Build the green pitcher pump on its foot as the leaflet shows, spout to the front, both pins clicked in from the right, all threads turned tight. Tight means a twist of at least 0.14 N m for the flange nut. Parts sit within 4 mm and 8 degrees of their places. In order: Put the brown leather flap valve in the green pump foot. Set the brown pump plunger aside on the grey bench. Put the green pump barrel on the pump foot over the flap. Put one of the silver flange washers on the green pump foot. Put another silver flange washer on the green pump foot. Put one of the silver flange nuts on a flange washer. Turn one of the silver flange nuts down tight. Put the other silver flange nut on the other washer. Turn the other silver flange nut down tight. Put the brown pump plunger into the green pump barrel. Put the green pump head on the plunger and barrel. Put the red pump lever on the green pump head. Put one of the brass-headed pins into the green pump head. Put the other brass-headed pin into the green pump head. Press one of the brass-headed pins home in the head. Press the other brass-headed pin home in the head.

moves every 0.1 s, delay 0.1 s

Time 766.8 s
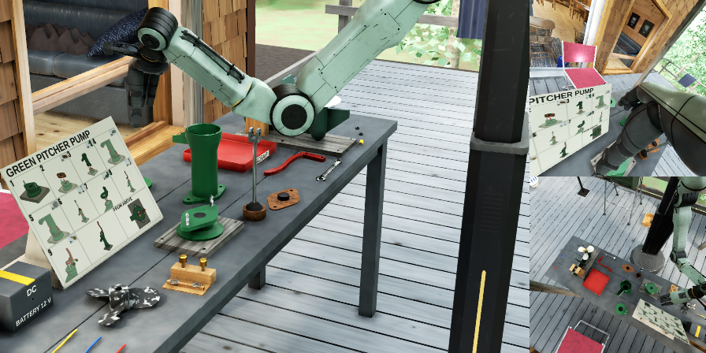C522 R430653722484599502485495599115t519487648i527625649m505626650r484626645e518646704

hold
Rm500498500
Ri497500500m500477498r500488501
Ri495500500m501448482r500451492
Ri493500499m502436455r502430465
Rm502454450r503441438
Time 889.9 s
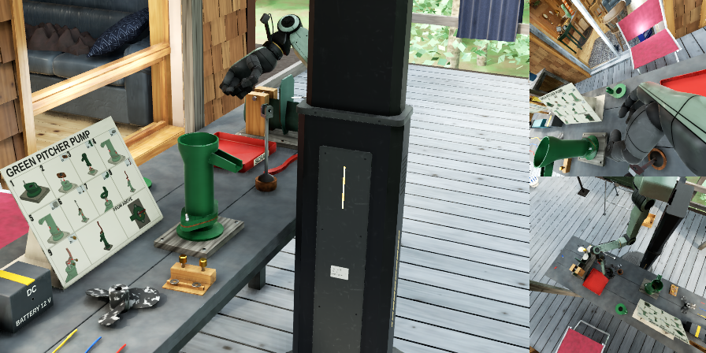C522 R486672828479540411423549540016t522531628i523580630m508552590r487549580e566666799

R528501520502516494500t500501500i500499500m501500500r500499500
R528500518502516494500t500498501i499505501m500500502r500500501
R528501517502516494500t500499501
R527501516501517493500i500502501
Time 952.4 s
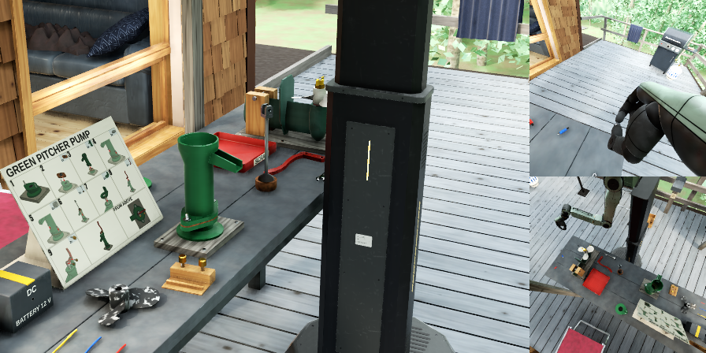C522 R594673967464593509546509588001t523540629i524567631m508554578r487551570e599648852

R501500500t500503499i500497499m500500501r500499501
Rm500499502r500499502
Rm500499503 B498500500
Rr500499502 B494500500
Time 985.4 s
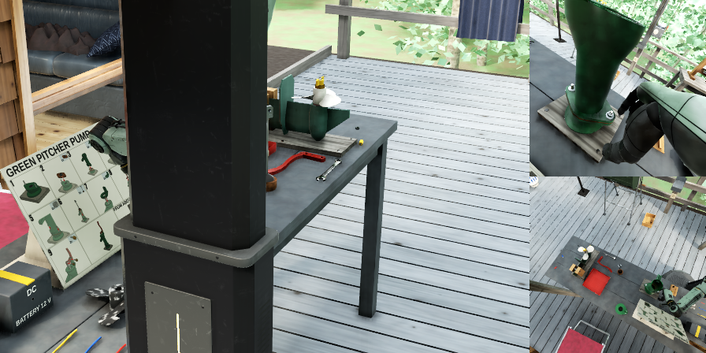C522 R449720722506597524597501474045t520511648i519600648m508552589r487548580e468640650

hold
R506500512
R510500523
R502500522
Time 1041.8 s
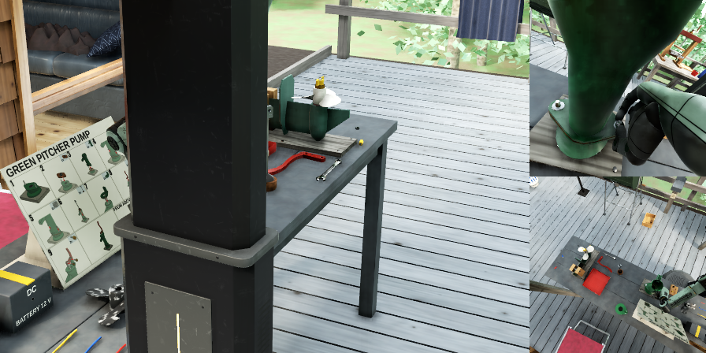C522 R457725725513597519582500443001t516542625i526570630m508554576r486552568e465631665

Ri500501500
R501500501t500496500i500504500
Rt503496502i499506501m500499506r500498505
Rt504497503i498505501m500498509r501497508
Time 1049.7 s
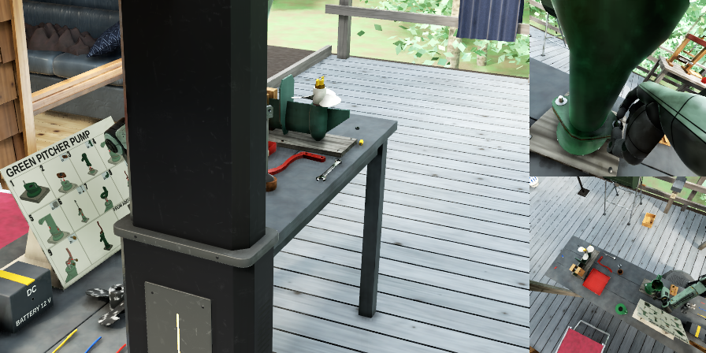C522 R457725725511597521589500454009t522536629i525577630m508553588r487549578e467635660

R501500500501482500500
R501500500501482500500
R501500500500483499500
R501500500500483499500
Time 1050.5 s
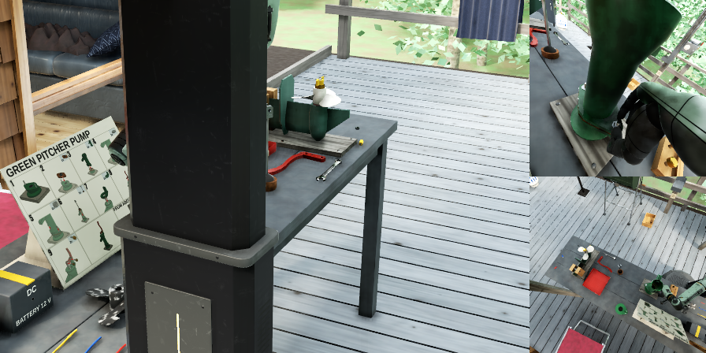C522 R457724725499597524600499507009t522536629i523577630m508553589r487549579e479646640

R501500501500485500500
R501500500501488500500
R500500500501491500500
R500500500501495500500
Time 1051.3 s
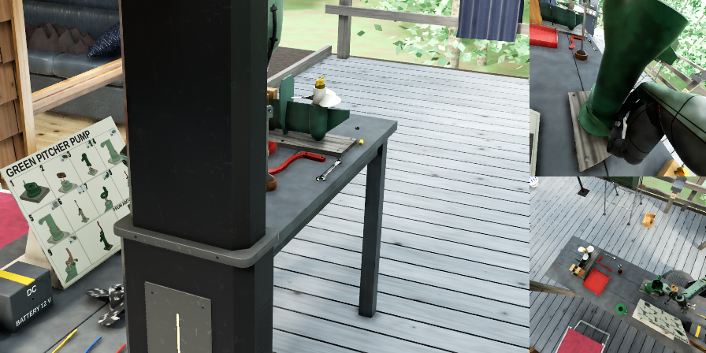C522 R457724725492597523594499534009t522536629i523577630m508553589r487549579e485649632

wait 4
R500500499
hold
R500500500
hold
hold
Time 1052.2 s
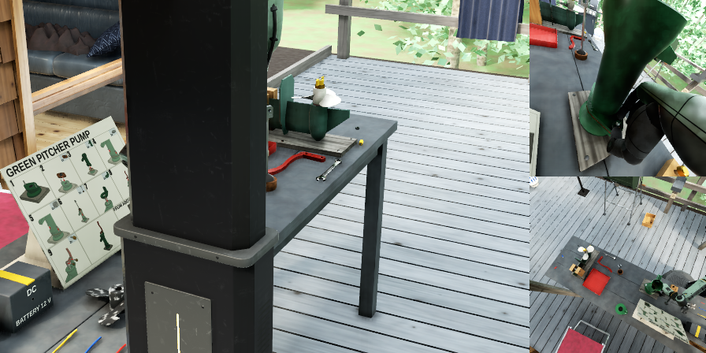C522 R457724725492597523594499534009t522536629i523577630m508553589r487549579e485649632

hold
Rt500503500i500497500
Rt500505500i501495500
Rt500504500
Ri501495500
Rt500501500i500495500
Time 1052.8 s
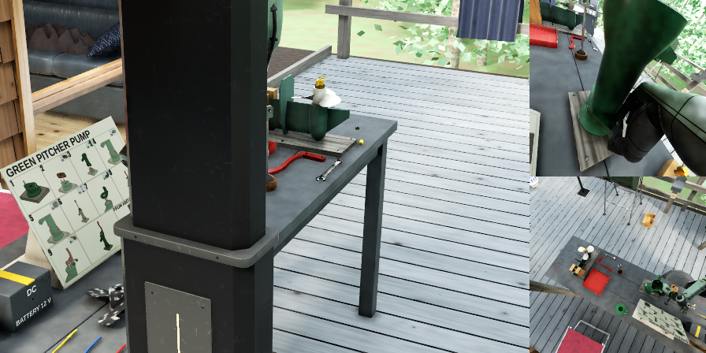C522 R457724725492597523594499534003t522540629i524573631m508553589r487549579e485649632

Rt500501500i500495500
Rt500503500i499500500
Rt500502498i500497498
Rt500504497i501495497m500500498r500500498
Rt500502498i501496498m500500497r500500497
Rt500503499i501495498m500500497
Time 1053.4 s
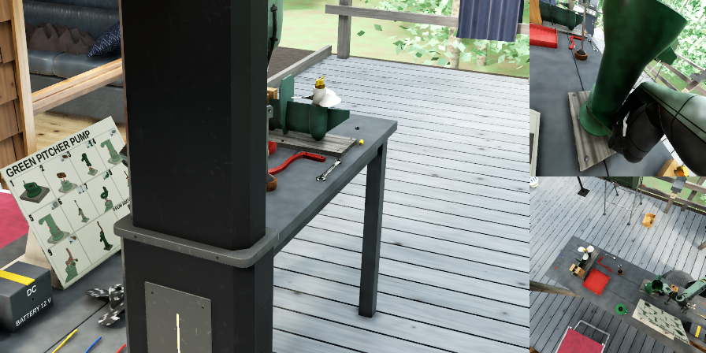C522 R457724725492597523594499534001t522541628i524570631m508553588r487549578e485649632

Ri501494498m500500497r500500498
Rt501504499m500500497r500500498
Rt501505498i501493497m500500496r500501497
Rt501506498r500501497
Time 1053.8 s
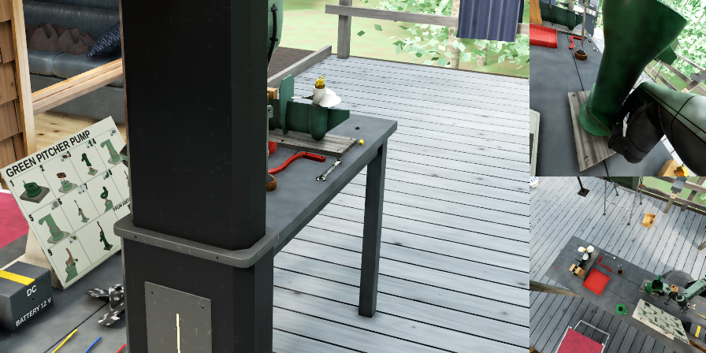C522 R457724725492597523594499534001t522541628i524569631m508553585r487549576e485649632

R499502500i502492496m500500498
R499505500t501507497
R499508500500504500500i502491495
R499510500500511500500t501508497
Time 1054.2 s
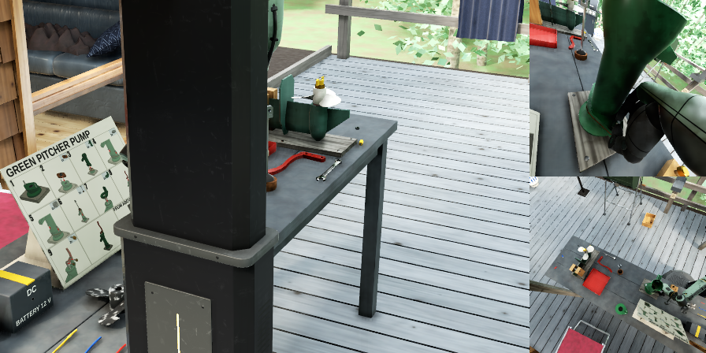C522 R457724725492597523594499534001t523541628i525569631m508553582r487550573e485649632

R499511500499516500500i501490495
R498512499499518500500t501509497
R499513499499518500500
R499513498498518500500t503510497i502488495m500500499r500500499
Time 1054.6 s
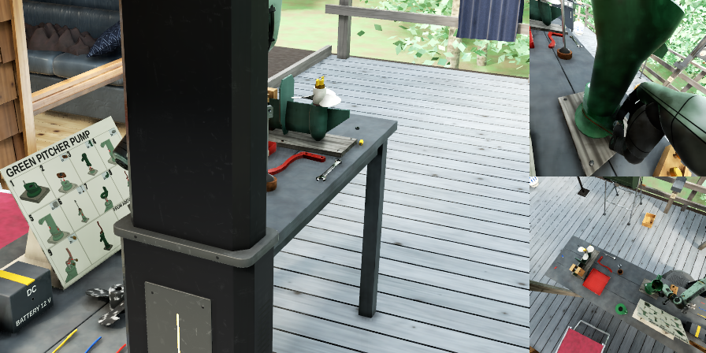C522 R457725725498597526600500509001t520542626i525570629m508553582r487550573e478645641

R499513498498518500500
R499513498498518500500
R499514499498518500500t504511497i501487495m500500499r500500499
R499514499499518500500
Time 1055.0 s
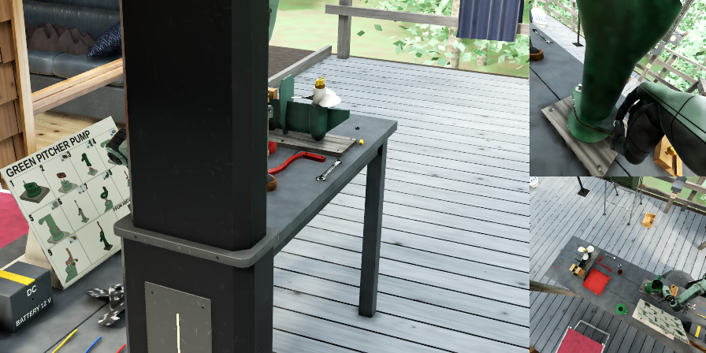C522 R457725725504597525599500486000t520542625i526570629m508553581r487550572e473642648

R499513498499518500500t504512497i501486495m500500499
R499514498498518500500
R498514498498518501500t506513497i502485495m500500499r500501499
R498513497499518501500t507514497i503484494m500501499
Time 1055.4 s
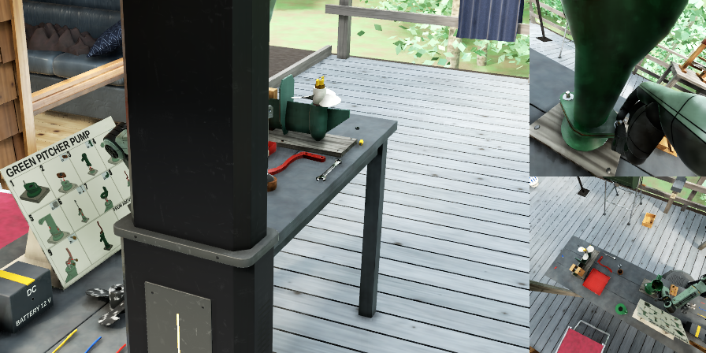C522 R457725726511597523591500460000t517542625i525570628m508553580r487550571e467635659

R497513496499515500500
Rt508515496i503483493m500500499r500500499
hold
R500513497t506515495i500481492m500500498r500500498
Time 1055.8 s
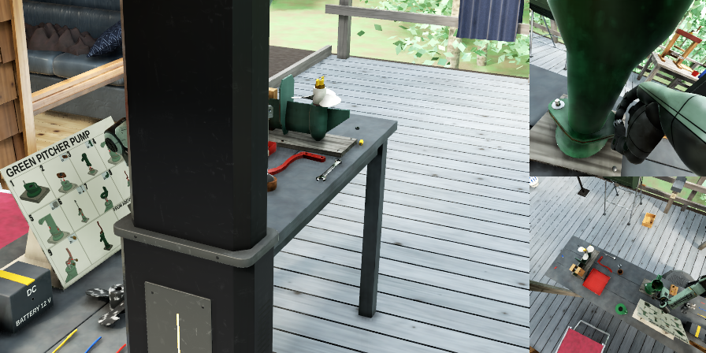C522 R457725726515597520582499443000t517543625i526571629m508553578r487551570e462629668

hold
R499502500t504508497i501490496m500500499r500501500
R499503499t498500500i498499500m500500501r500500501
R499504497t498499499i498501499
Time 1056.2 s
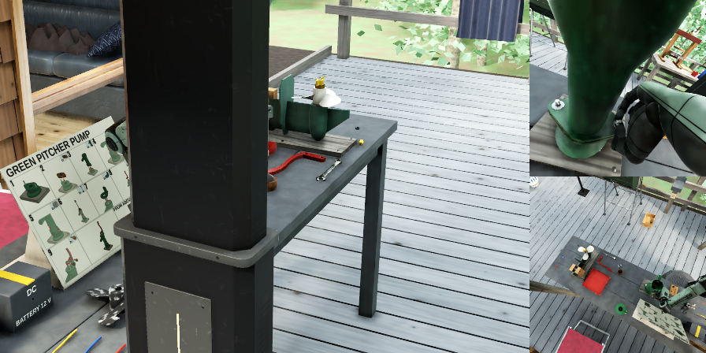C522 R457725725514597519582499443000t518543627i527570631m508554577r487551568e463630667

R498500495i499501499
R498498496t499498500i499502500
Rt500498500
R501500500t502496501i499504501m500499505r500499504
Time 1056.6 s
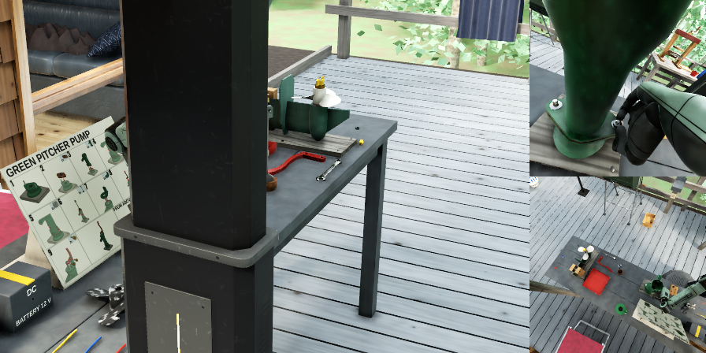C522 R456725724514597519582499443001t516542626i525572629m508554578r487551569e464631665

R502500501t504496502i499504501m500500507r500499506
Rt505496503m500500507r500498508
R501500500500498500500m500500506r500499506
R500500499500492500500i500501500m500499505r500499504
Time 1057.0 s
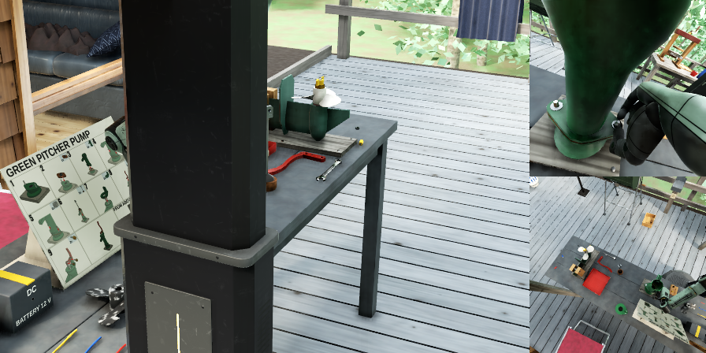C522 R457724725514597519582499443008t520537628i524576630m508553585r487549577e464631664

R500500499500487500500t501499500
R501500500501484500500t501499500
R502500500501483500500
R502500500500483500500
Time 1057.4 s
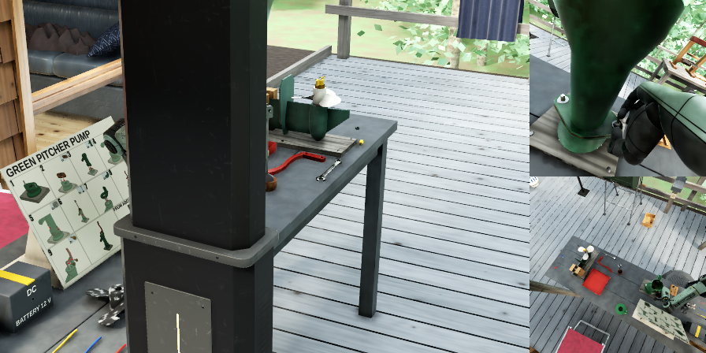C522 R457724725510597522591500458009t522536628i524577630m508552589r487548579e468636658

R501500500500482500500
R501500500501482500500
R501500500501483500500
R501500500501483500500
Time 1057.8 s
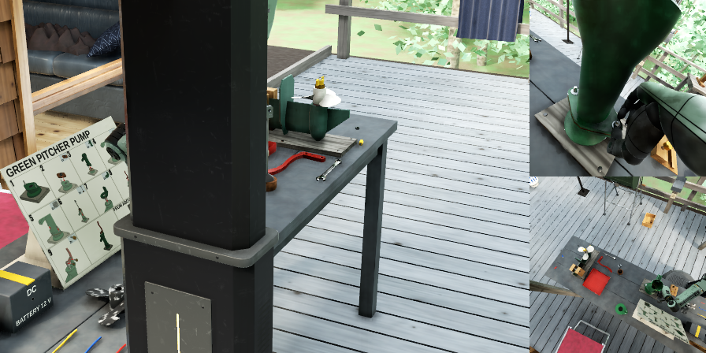C522 R457724725504597523599500484009t522536628i524577630m508552589r487548579e473642648

R502500501501482501500
R502500501500482501500
R502500501500484500500
R501500500501485500500
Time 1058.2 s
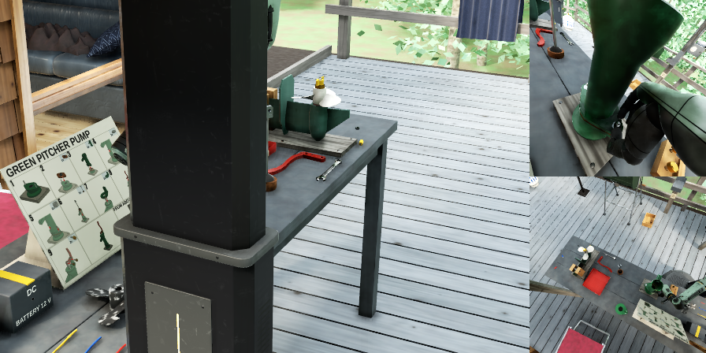C522 R457724725497597523599500512009t522536628i524577630m508552589r487548579e480646639

R501500500501487500500
R501500500501490500500
R500500501501493500500
hold
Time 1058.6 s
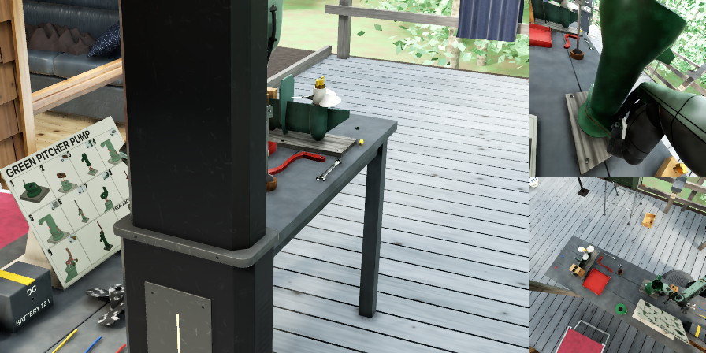C522 R458724725492597523595500531009t522536628i524577630m508552589r487548579e485648633

hold
hold
hold
hold
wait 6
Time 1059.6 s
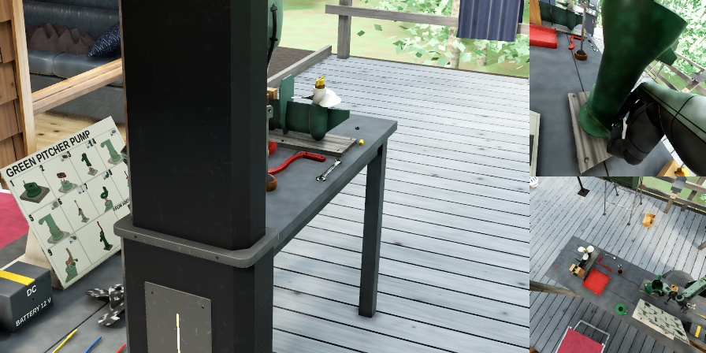C522 R458724726492597523594500534010t522536628i524577630m508552589r487548579e486649632

R501492500
R500485499500502501500
R498485496500507500500
R496487492499512500500
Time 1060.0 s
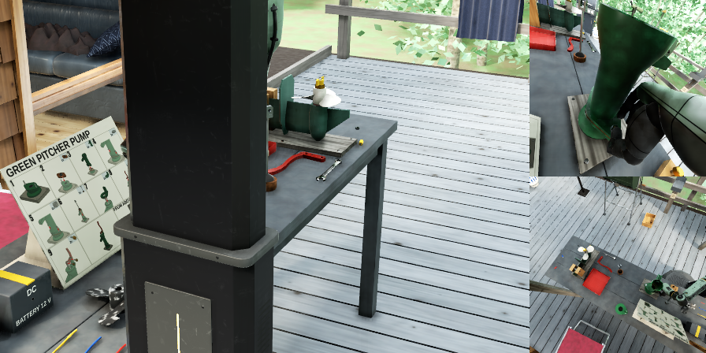C522 R458720725492597523595501531010t522536628i524577630m508552589r487548579e486649631

R494489491499514500500
R494492491500515499500
R495493492500514500500
R496493492499513500500
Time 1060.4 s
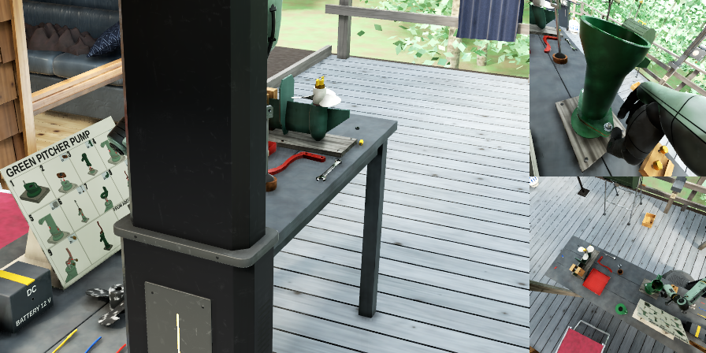C522 R455715721497597525599500510010t522536628i524577630m508552589r487548579e482648634

R497495493499511500500
R497495495499508500500
R498497497499505500500
hold
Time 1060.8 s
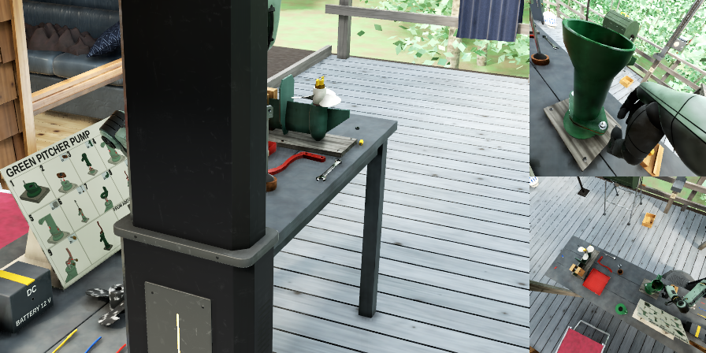C522 R454713718501597524600501495010t522536628i524577630m508552589r487548579e479647637

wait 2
R501500500
hold
R501501501 B500500501
B500500502
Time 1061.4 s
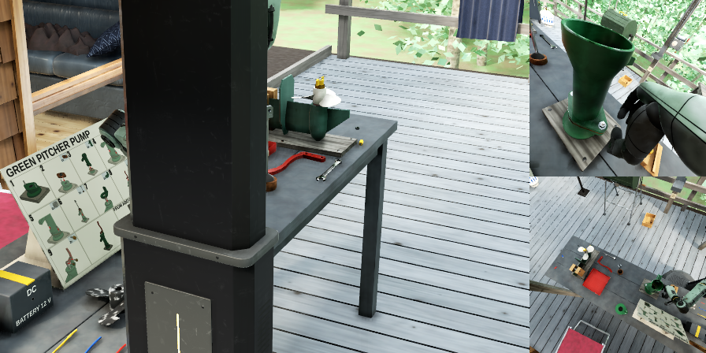C522 R454713718501597524600501494010t522536628i524577630m508552589r487548579e479646638

R501500500 B500500503
R502499500 B500500504
R502500500500501500500 B500500505
R503500501 B500500505
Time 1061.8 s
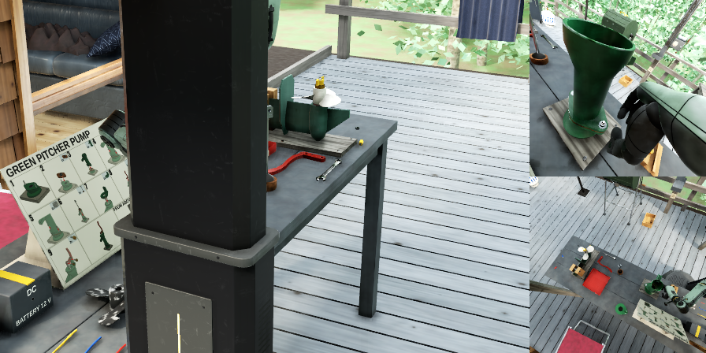C522 R454713718501597524600501495010t522536628i524577630m508552589r487548579e479646638

R504500501500501500500 B500500506
R505500501 B500500507
R505500501500501500500 B500500507
R505500502500502500500 B500500507
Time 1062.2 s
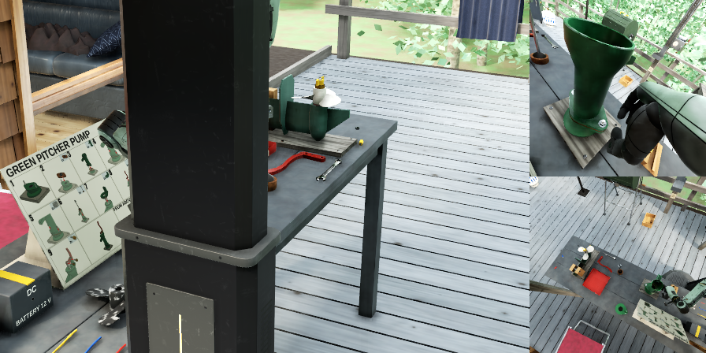C522 R453713718500597524600501496010t522536628i524577630m508552589r487548579e478646638

R506500502 B500500508
R506500502500501500500 B500500510
R507500502500502500500 B500500510
R508499502 B500500510
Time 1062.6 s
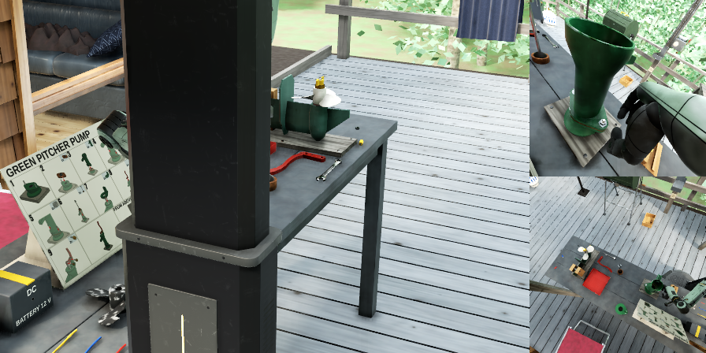C522 R453713718500597524600501496010t522536628i524577630m508552589r487548579e478647638

R508499502500502500500 B500500511
R508500502500502500500 B500500512
R509500502500502499500 B500500512
R511500503500503499500 B500500513
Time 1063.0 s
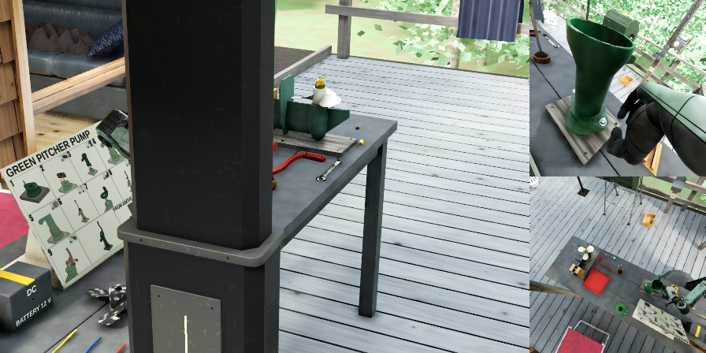C522 R452713718500597524600501496010t522536628i524577630m508552589r487548579e478647637

R511500503500503500500 B500500514
R510500503500502500500 B500500514
R511500503500502500500 B500500514
R512500503500503500500 B500500515
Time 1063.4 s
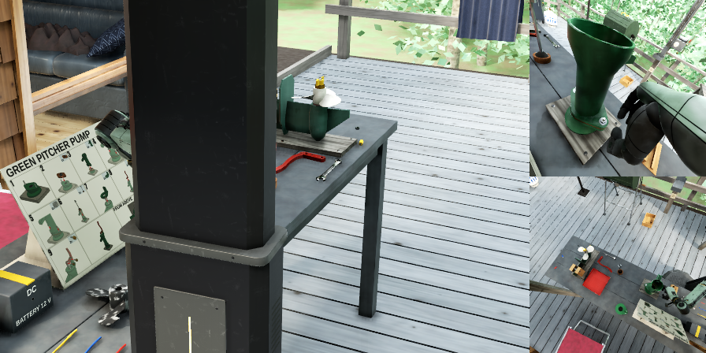C522 R452713718500597523600501497010t522536628i524577630m508552589r487548579e477647637

R512500503500503500500 B500500516
R513500504501503500500 B500500517
R513500504501503500500 B500500517
R513500504500503499500 B500500517
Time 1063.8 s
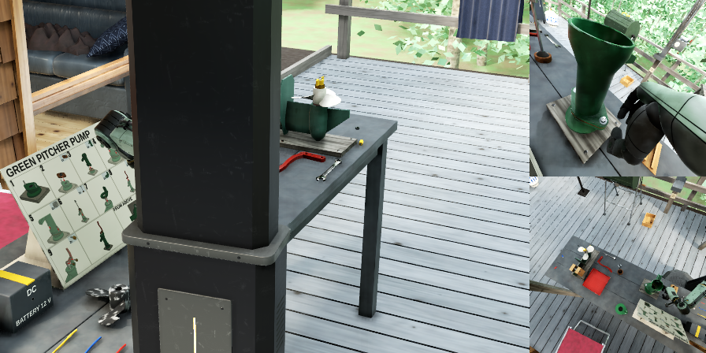C522 R451713718500597524600501497010t522536628i524577630m508552589r487548579e477647637

R514500504500504499500 B500500518
R515500504500504500500 B500500519
R515500504500504500500 B500500519
R515500504500504500500 B500500519
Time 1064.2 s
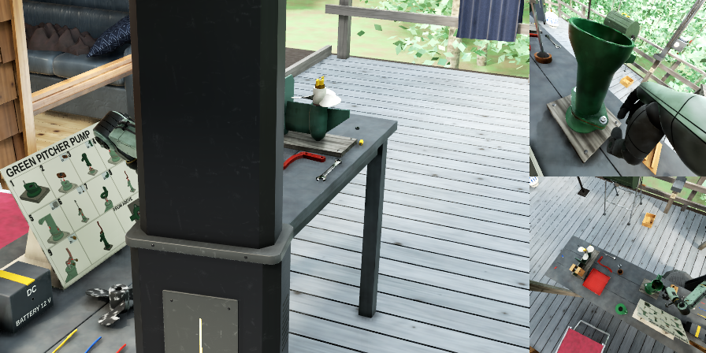C522 R451713717500597524600501497010t522536628i524577630m508552589r487548579e476647636

R516500505500504500500 B500500520
R516500505500503500500 B500500520
R517500505500504499500 B500500521
R517500504500504499500 B500500521
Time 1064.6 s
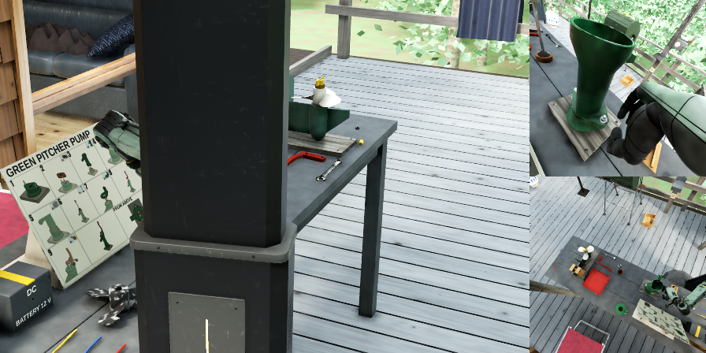C522 R451713717500597523600501498010t522536628i524577630m508552589r487548579e476648636

R517500505500504500500 B500500521
R518500505501504500500 B500500522
R518500505501504500500 B500500522
R518500505500505500500 B500500522
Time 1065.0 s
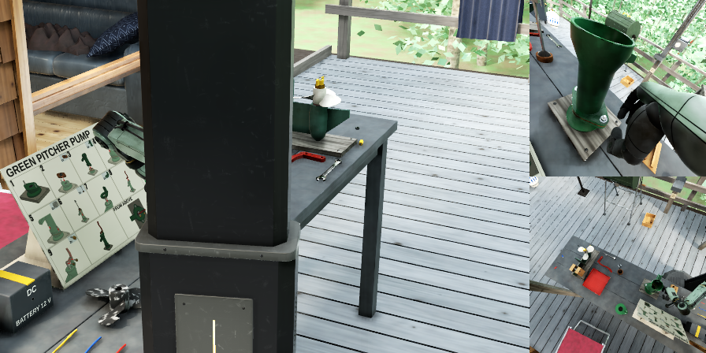C522 R450713717500597524600501498010t522536628i524577630m508552589r487548579e476648636

R518499506500505500500 B500500522
R518499506500504499500 B500500523
R518500505500504499500 B500500524
R519500505500505500500 B500500524
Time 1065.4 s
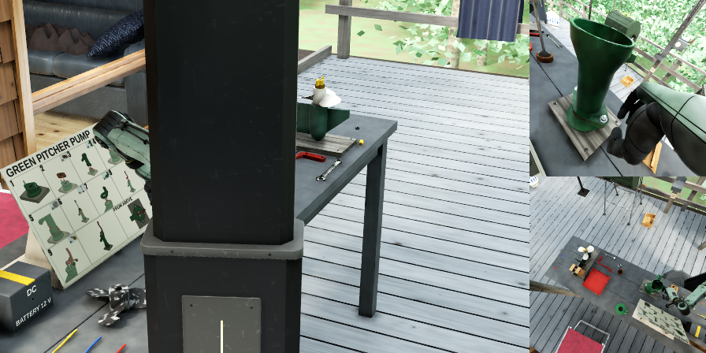C522 R450713717500597524600501498010t522536628i524577630m508552589r487548579e475648635

R520500506500505500500 B500500523
R520500506500505499500 B500500524
R520500505501505499500 B500500524
R519500505501505500500 B500500524
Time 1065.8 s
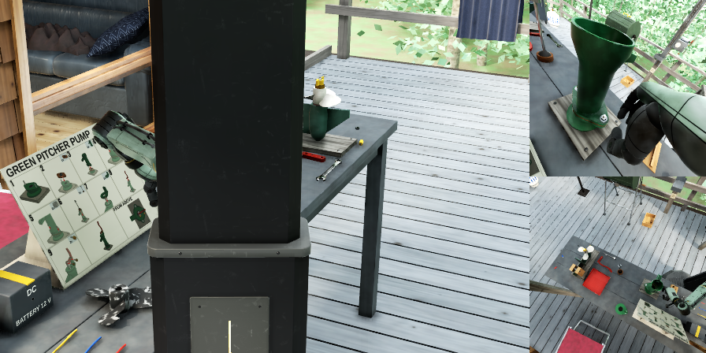C522 R450713717500597523600501498010t522536628i524577630m508552589r487548579e474648635

R520500506500505500500 B500500524
R520500506500505500500 B500500525
R520500506500505500500 B500500525
R520500506500505499500 B500500525
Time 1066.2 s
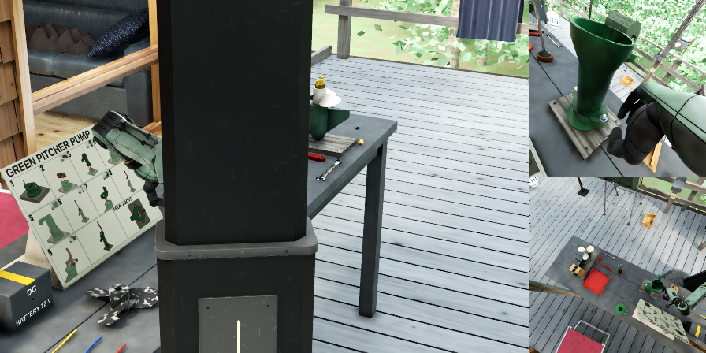C522 R450713717500597524600501498010t522536628i524577630m508552589r487548579e473649634

R521500506500505499500 B500500525
R521500506500505500500 B500500525
R521499506501505500500 B500500524
R521499506501505499500 B500500524
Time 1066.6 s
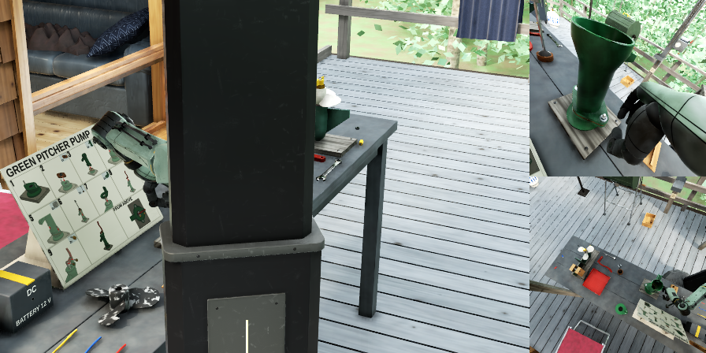C522 R450713717500597523600501498010t522536628i524577630m508552589r487548579e473649633

R520500506500505499500 B500500525
R520500506500505500500 B500500525
R520500506500505500500 B500500525
R521500506500505499500 B500500524
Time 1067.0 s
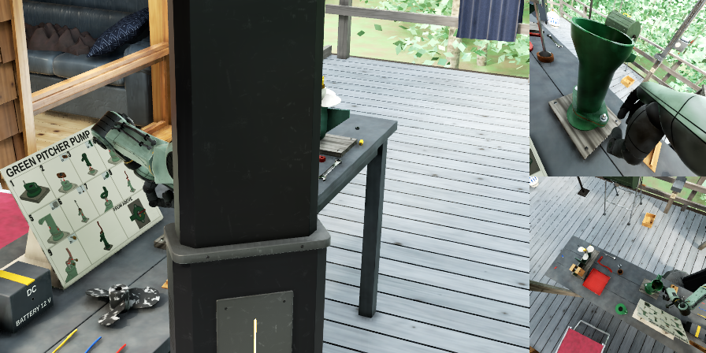C522 R450713717500597524600501498010t522536628i524577630m508552589r487548579e472649632

R521500506500505499500 B500500524
R520500506500505500500 B500500525
R520500506500505500500 B500500525
R520500506501505499500 B500500524
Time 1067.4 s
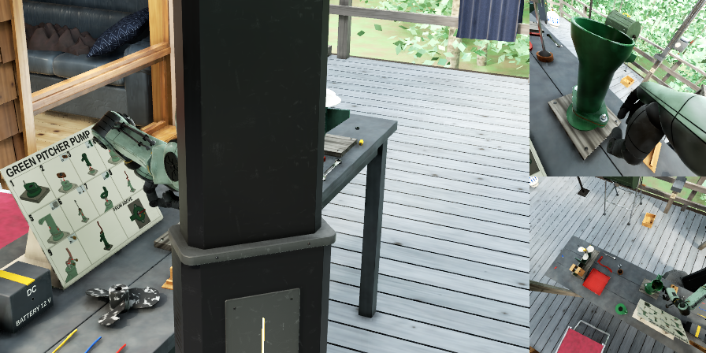C522 R450713717500597523600501498010t522536628i524577630m508552589r487548579e471649632

R521500506501505499500 B500500523
R521500506500505500500 B500500524
R520499506500504500500 B500500524
R519500505500504500500 B500500523
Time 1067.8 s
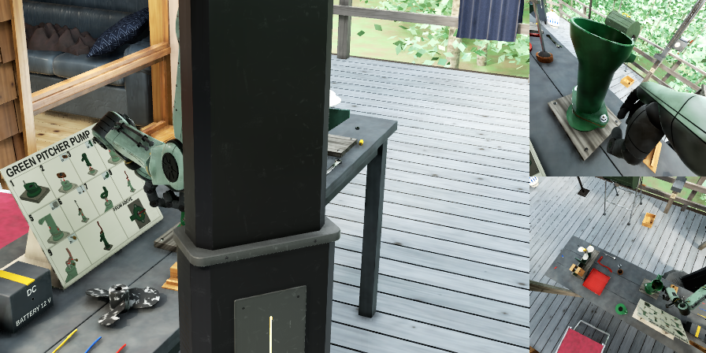C522 R450713717500597524600501498010t522536628i524577630m508552589r487548579e470649631

R519500505500505499500 B500500523
R519500506500505499500 B500500523
R519500506500505500500 B500500522
R519500505501505500500 B500500522
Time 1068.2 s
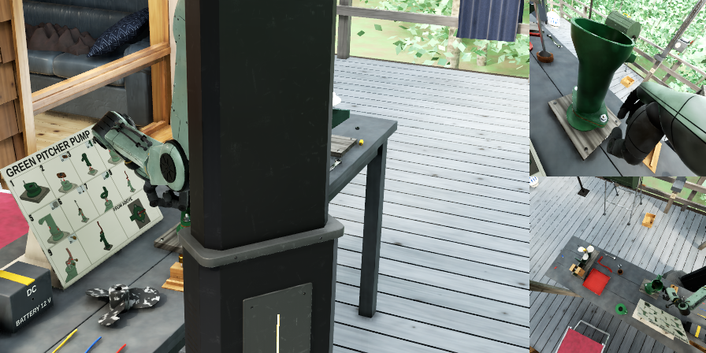C522 R450713717500597523600500498010t522536628i524577630m508552589r487548579e469649630

R519500505501504499500 B500500522
R518500505500504499500 B500500521
R518500505500505500500 B500500520
R518500506500505500500 B500500520
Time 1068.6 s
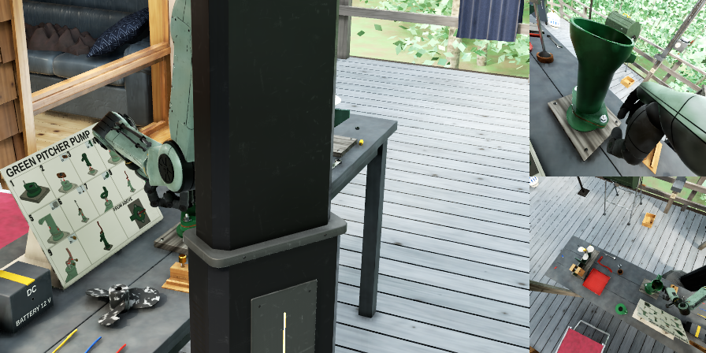C522 R450713717500597524600501498010t522536628i524577630m508552589r487548579e468649629

R517500505500504500500 B500500521
R516499505500504500500 B500500520
R517499504500504499500 B500500519
R517500505500504499500 B500500519
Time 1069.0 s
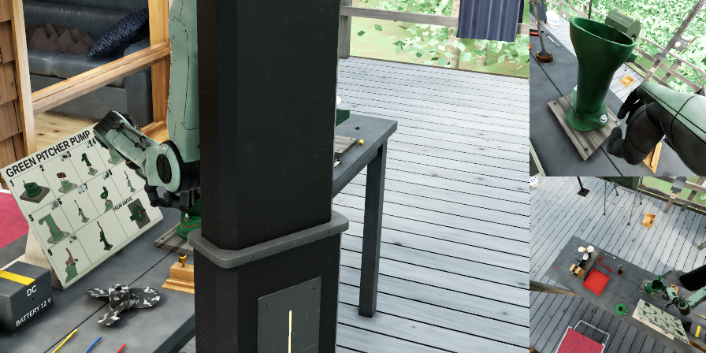C522 R450713717500597524600501497010t522536628i524577630m508552589r487548579e467649629

R516501505500504500500 B500500519
R515500505500504500500 B500500518
R516499504501504499500 B500500517
R515499504501503499500 B500500516
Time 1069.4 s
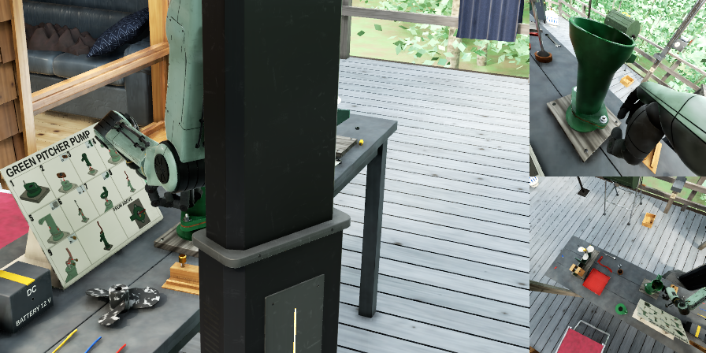C522 R451713717500597523600501497010t522536628i524577630m508552589r487548579e467649629

R514500504500503500500 B500500516
R514500504500504500500 B500500516
R514500504500504500500 B500500515
R513500504500503500500 B500500515
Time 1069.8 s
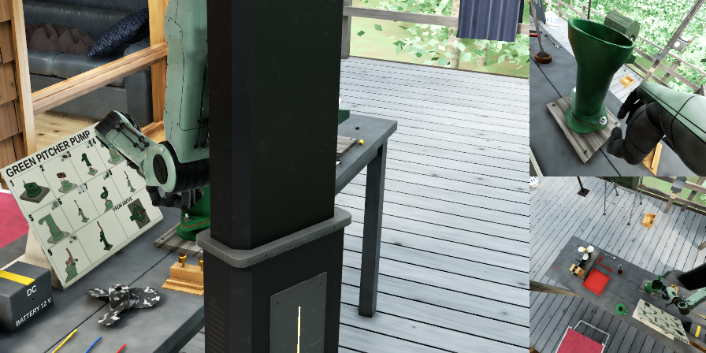C522 R452713718500597524600501497010t522536628i524577630m508552589r487548579e466649628

R512500504500503500500 B500500514
R512500503500503499500 B500500513
R512500503500503499500 B500500513
R511500503500502500500 B500500513
